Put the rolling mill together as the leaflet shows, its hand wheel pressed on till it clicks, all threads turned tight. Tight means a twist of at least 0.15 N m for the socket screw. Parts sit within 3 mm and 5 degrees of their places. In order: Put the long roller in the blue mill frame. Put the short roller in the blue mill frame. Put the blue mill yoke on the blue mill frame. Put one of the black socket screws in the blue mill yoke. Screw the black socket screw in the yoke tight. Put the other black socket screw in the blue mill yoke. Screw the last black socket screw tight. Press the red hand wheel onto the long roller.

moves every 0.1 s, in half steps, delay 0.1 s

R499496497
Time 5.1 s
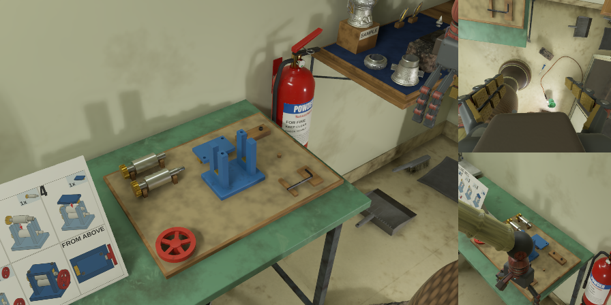C541 R612642449500600500572500570132e611514362

B502500500
B509500500
B518499500
B526498500
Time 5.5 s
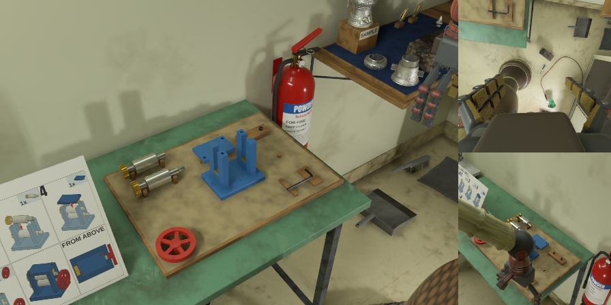C541 R610641452500600500572500570132e608515365

B532498499
B537498499
B540498500
R501496494 B540498500
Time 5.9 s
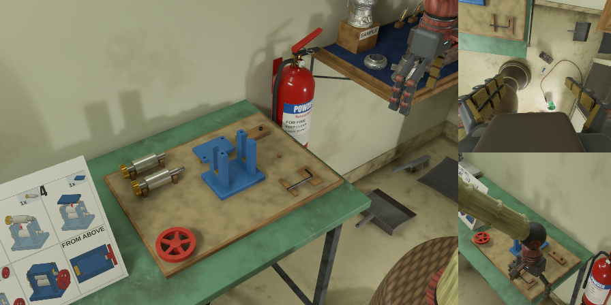C541 R600642464500600500572500569132e598515377

B537498499
B533498499
B527499500
B520499500
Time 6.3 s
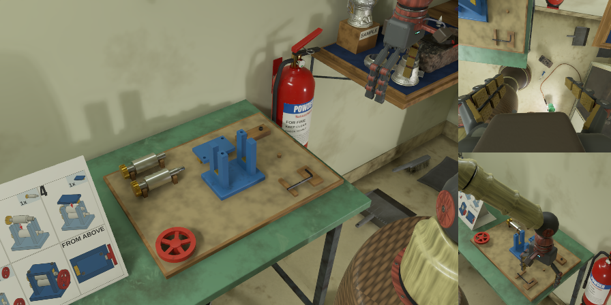C541 R592642474500600500572500569132e591514385

B511499500
hold
hold
hold
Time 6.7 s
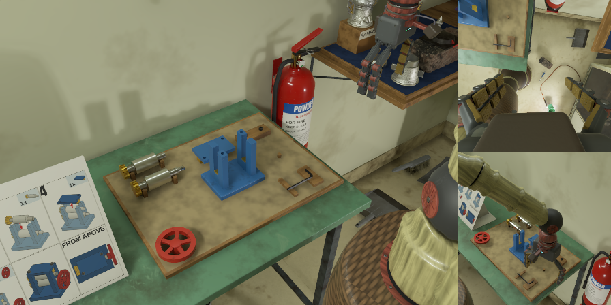C541 R590642477500600500572500569132e588514389

hold
hold
hold
hold
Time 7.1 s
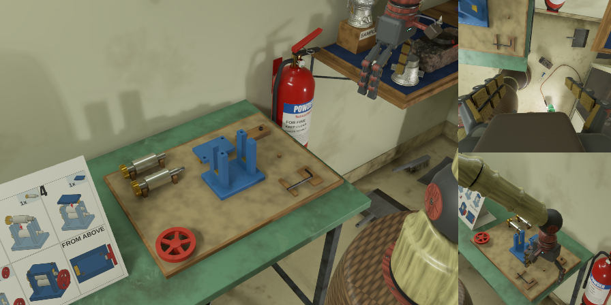C541 R589642477500600500572500569132e588514390

hold
R478496495500494500460
R449498493500486500460
R416504491500478500460
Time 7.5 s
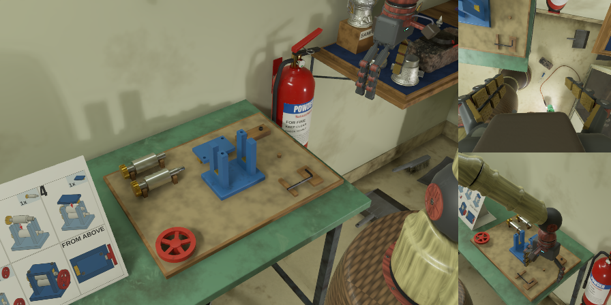C541 R586642477500600499570500572132e587514390

R394512490500472500500
R381520487502468501500
R380524487501468503460
R380524487501468503460
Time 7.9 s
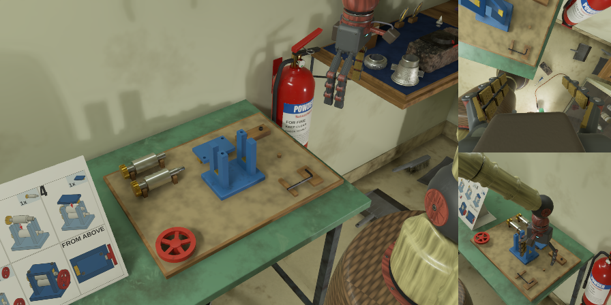C541 R563646475501600500553499585118e581515391

R380526487501466503460
R380528487499466502460
R379528488498468504460
R379530488500468504465
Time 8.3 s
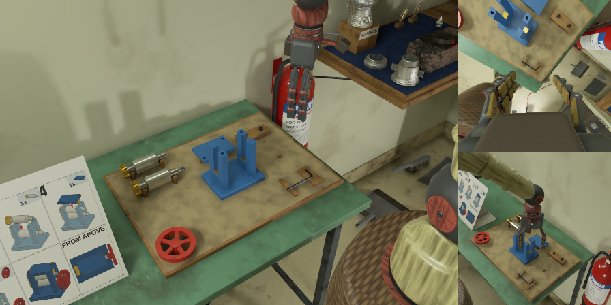C541 R537652473502600500531500595082e571518396

R379530488501468503500
R380532487501466503500
R380532489501466503500
R382534490501468503500
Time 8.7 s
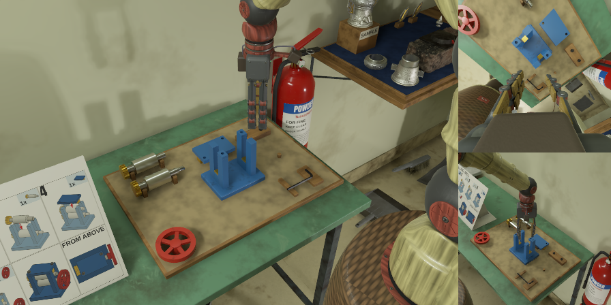C541 R511659470501600500507500600051e559524401

R382536490501468503500
R383538488501468503500
R383538488500468504500
R384540491498468504500
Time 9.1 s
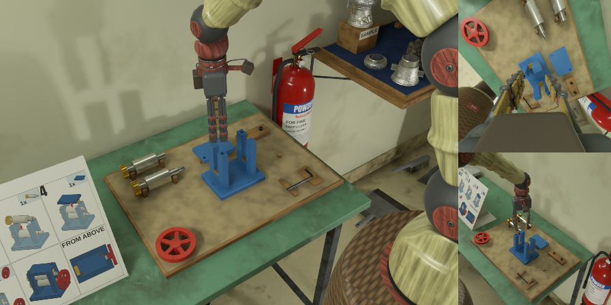C541 R485668468501600500484500599051e543532406

R386544492499468502500
R388548491501468503500
R391552491501470503500
R400556491501472503500
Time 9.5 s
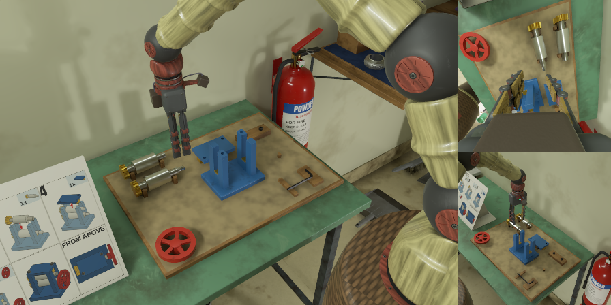C541 R460678466501600500461501592051e527545410

R412560495501476503500
R442554498501484503500
R471542498501490503500
R493520501
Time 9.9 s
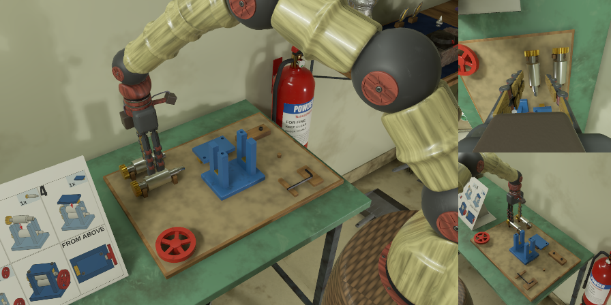C541 R443691464502600500447501585051e513559413

hold
hold
hold
hold
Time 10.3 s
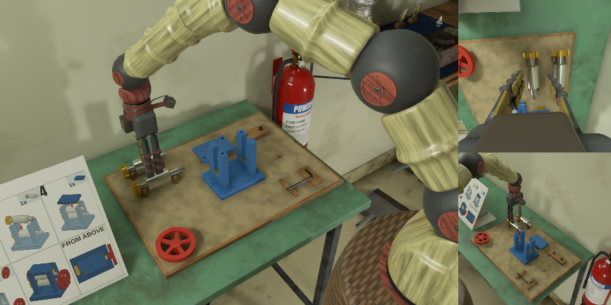C541 R442692464501600500446500584051e512561413

R502498501
R504496502
R504494500
R504494500
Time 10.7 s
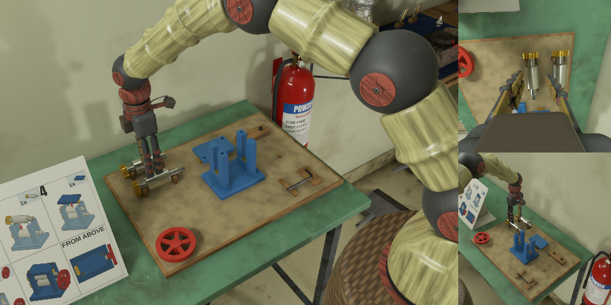C541 R442692464501600500446500584051e512561413

hold
hold
R514516499499498502500
R523534499499496502500
R522542498
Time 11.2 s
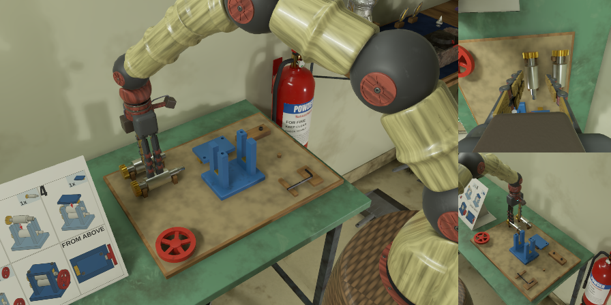C541 R443693464500600500446500584051e512562414

R507538499500498500500
R501538498
R501538498
R504530500
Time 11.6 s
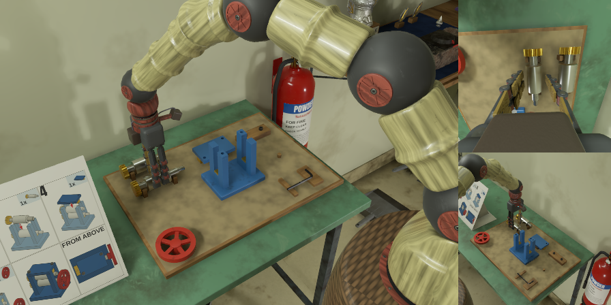C541 R445703464500600500444500583051e511567415

R504518500
R504508500
R503500499
hold
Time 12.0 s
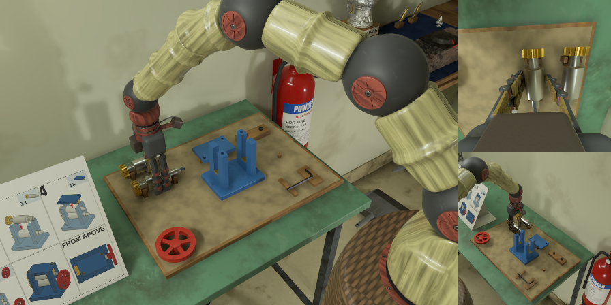C541 R445709464500600500445500583051e510570416

R503494499500500500460
R503496499500500500460
R503496499502500501460
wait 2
R503496499500500500460
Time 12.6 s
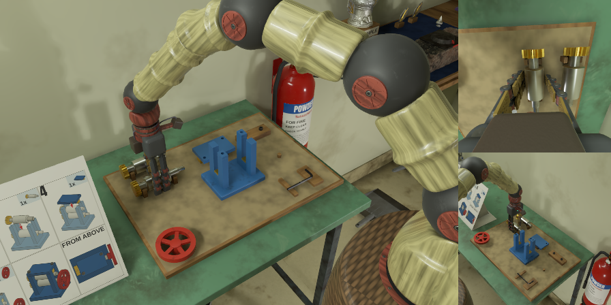C541 R445708464500600501445500583046e510569416

R502496501500500500461
hold
hold
hold
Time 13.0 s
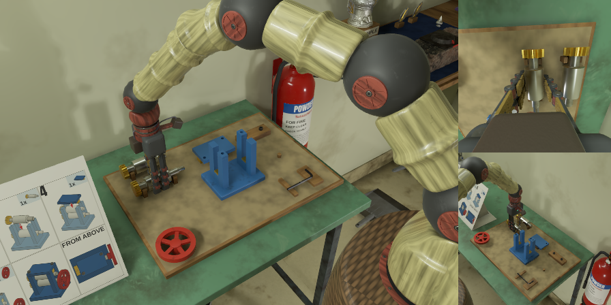C541 R445708464500600500445500583038e510570416

hold
hold
R503474499
R504446500500504500500
R514412503499522502500
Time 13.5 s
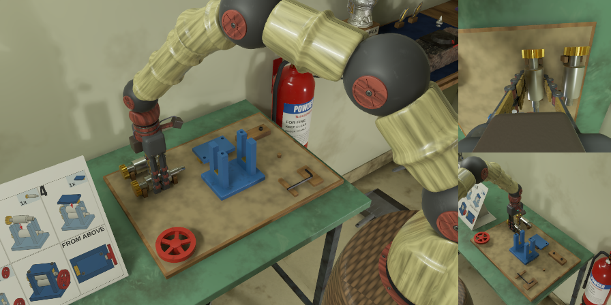C541 R445705464501600500445500584038e511567415

R528392504499540502500
R538404502500554500500
R539426503500560500500
R538446505500562500500
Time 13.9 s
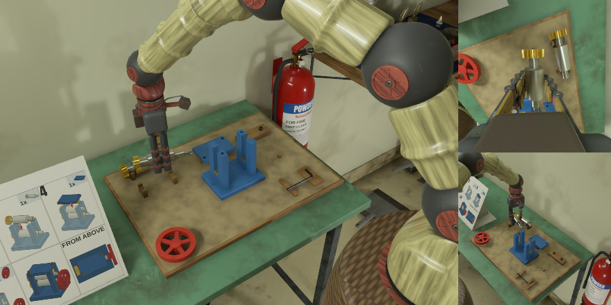C541 R452687465500600500479500598038e519554412

R537452507500562500500
R538456505500562500500
R539460503500562500500
R539462503500562500500
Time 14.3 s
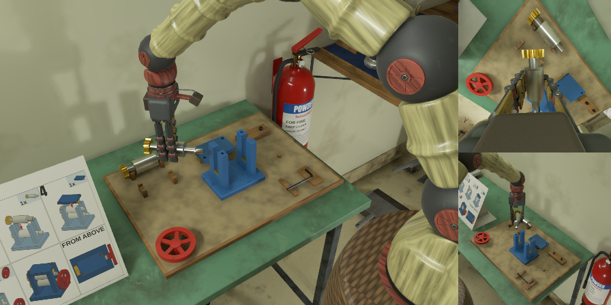C541 R459681466500600501520499598038e524548411

R541466504500562500500
R540468506499562502500
R541472504499562502500
R540472506500562500500
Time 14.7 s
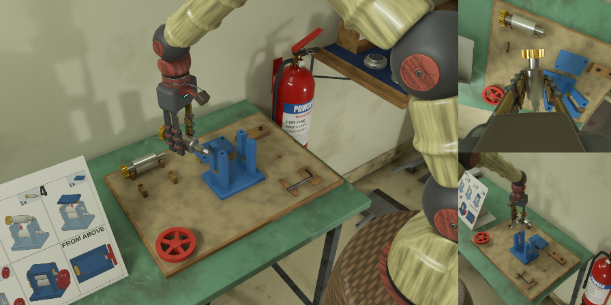C541 R467675467499600500563500578038e530543410

R539474503498562499500
R539474503500562500500
R541478504500562500500
R541478504500562500500
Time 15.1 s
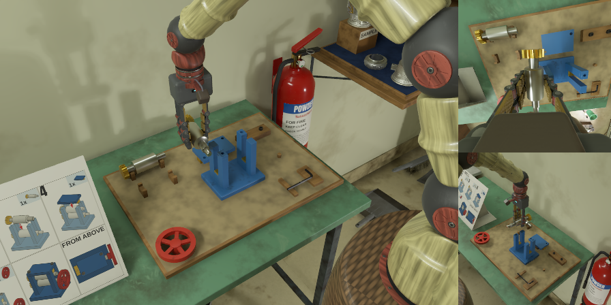C541 R475672468500600500591500541038e535538409

R539480503500562500500
R538482505500562500500
R539484503500562500500
R539484503500562500500
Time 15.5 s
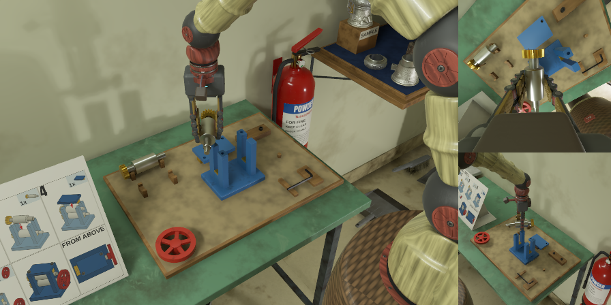C541 R483670469500600500600500495038e540535408

R541486504500562500500
R541488504500562500500
R538490505500562500500
R541496504501562498500
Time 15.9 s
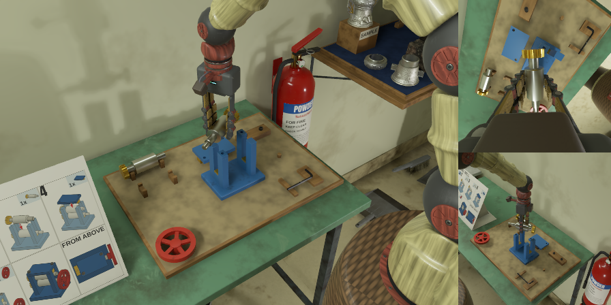C541 R491669470500600500587500450038e545533408

R539502503501558498500
R531510501500548500500
R524516502500536500500
R513510501500520500500
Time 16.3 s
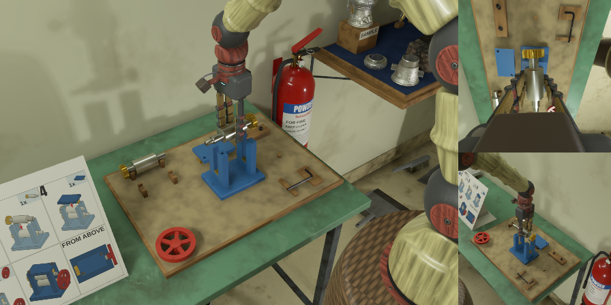C541 R498672471500600500560500420038e548532408

hold
hold
hold
hold
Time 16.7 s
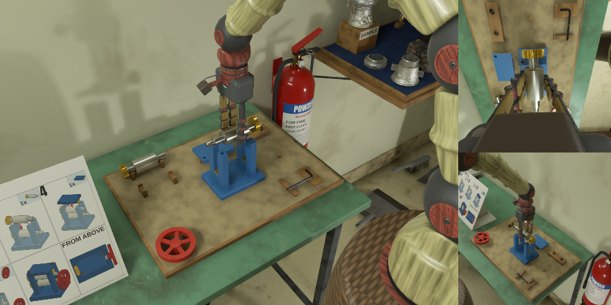C541 R499674471500600500556500417038e548533409

hold
hold
R502490496
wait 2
R503490499
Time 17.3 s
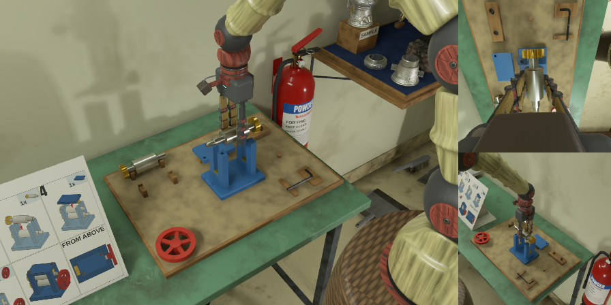C541 R499673471500600500556500417038e548533409

hold
R500492500
R496496503
R495498502
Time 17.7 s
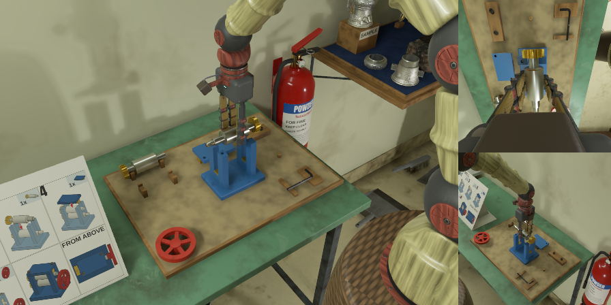C541 R499674471500600500556500417038e548533409

R495500502
R498500499
R501502498
R503502499
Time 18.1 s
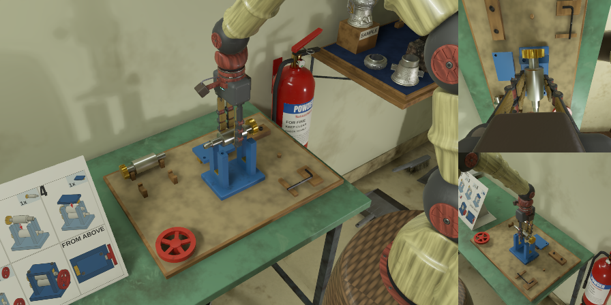C541 R498676471500600500556500417038e546534410

R503502499
R503502499
R503502499
R503502499
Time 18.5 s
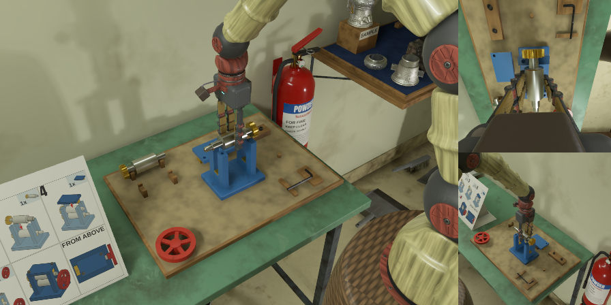C541 R498678471500600500556500417038e546536411

R501502498
R501502498
R503502499
R503500499
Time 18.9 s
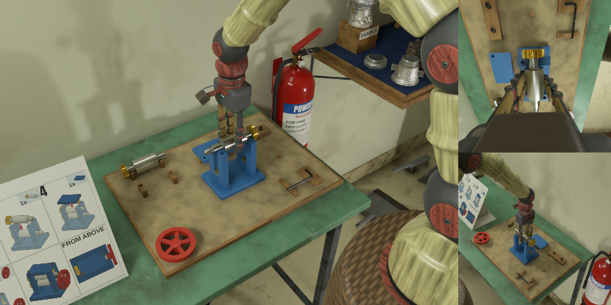C541 R498681471500600500556500417038e545537412

R501498498
hold
hold
hold
R503510499
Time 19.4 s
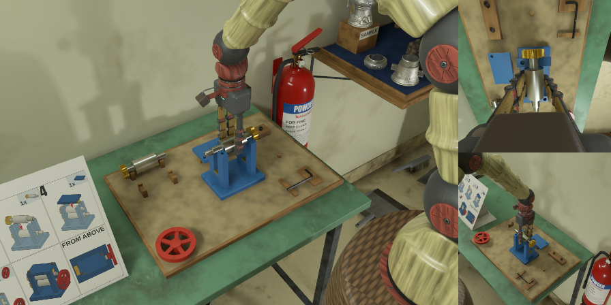C541 R498682471500600500556500417038e544538413

R503532499
R501544498
R501542498
R503536499
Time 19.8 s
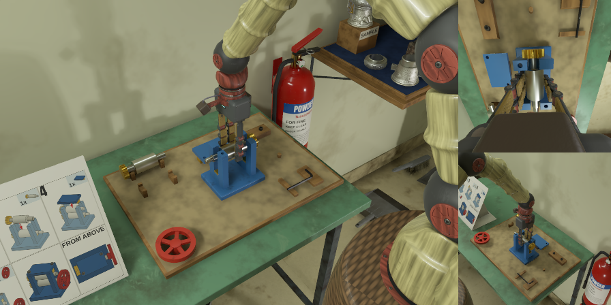C541 R498690471500600499556500417038e541543417

R503532499
R501522498
R502518496502500501516
hold
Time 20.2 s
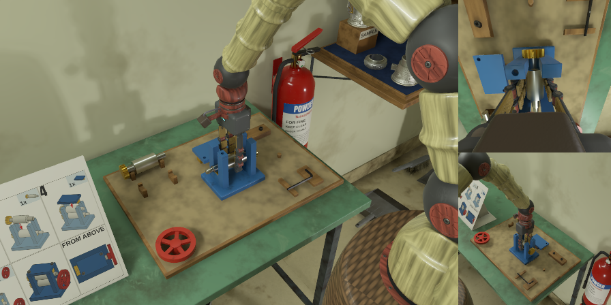C541 R498698471500600499556499417038e539547419

R503498499
hold
hold
hold
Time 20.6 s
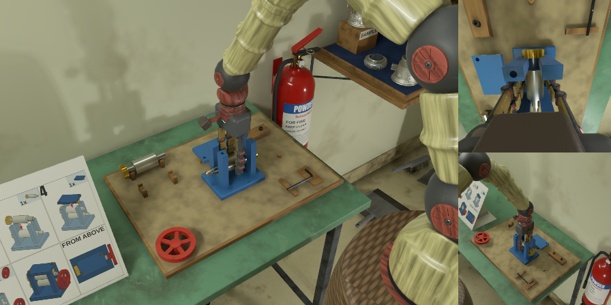C541 R498699471500600501556501417052e539547420

hold
hold
R502472496
R502446496
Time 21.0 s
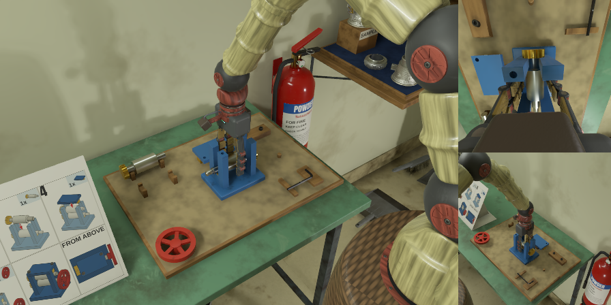C541 R498699471500600500556500417054e539547420

R503414499
R504396497498498499504
R495390502498492499500
R487400502498480499500
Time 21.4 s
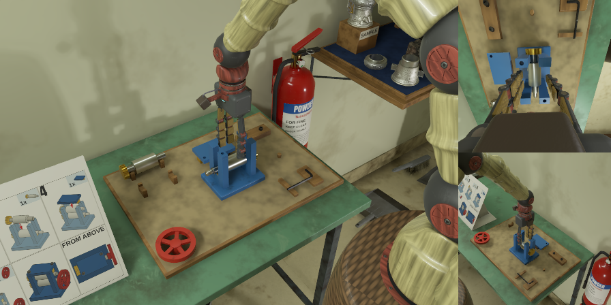C541 R498680471500600500557501418054e544538413

R468430505500452500500
R448460508500426500500
R439486508499414497500
R439500508499412497500
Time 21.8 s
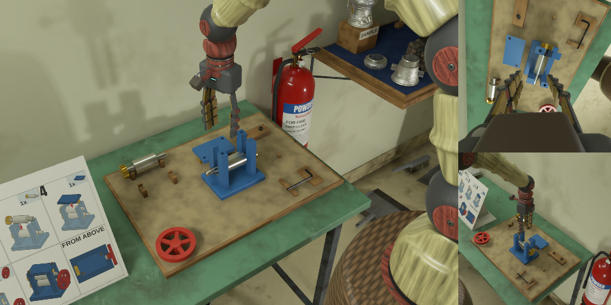C541 R489668472500600500585500447058e545533409

R440508506500412500500
R442508507501412503500
R443512508499412502500
R442518507500412500500
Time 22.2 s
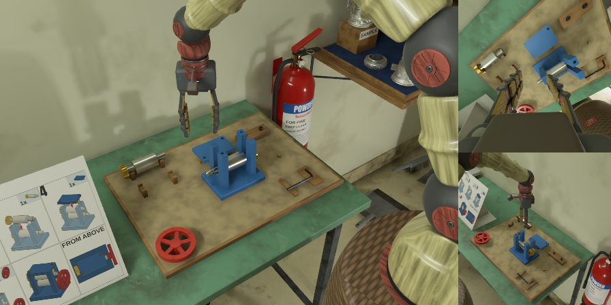C541 R476670474500600500599500510058e537539411

R439522508502412501500
R441522508501412503500
R442524507499410502500
R443526508500410500500
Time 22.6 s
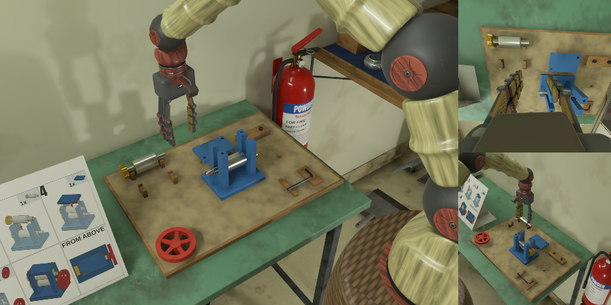C541 R460676476501600500566500575058e526549416

R441528508502412501500
R441530508501412503500
R442534507499412502500
R442534507499412502500
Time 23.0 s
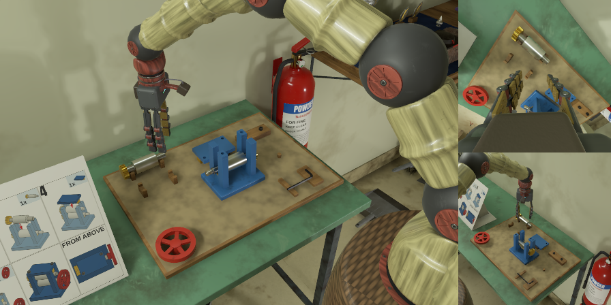C541 R449682478501600500513500599058e519557418

R443538508501416503500
R451538507501424503500
R463536505502442501500
R476528503502460501500
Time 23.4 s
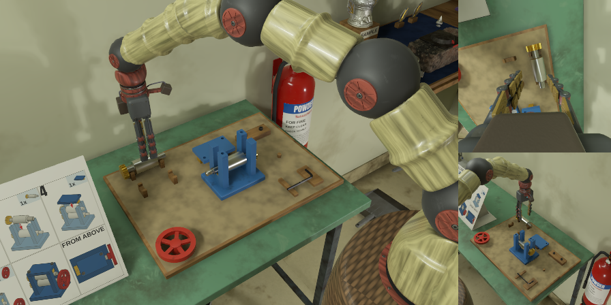C541 R436691479501600499456501590058e510571421

R490514501501480503500
hold
hold
hold
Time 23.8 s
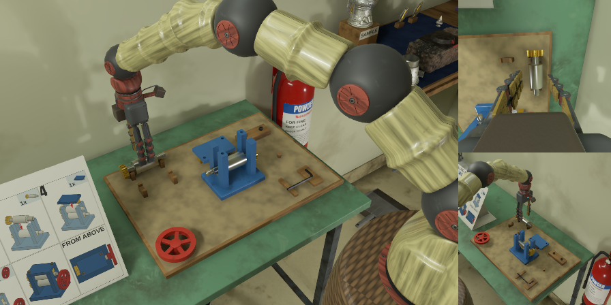C541 R434695479500600500444500583058e508576421

R501506503
R499518506
R502530505
R504536502
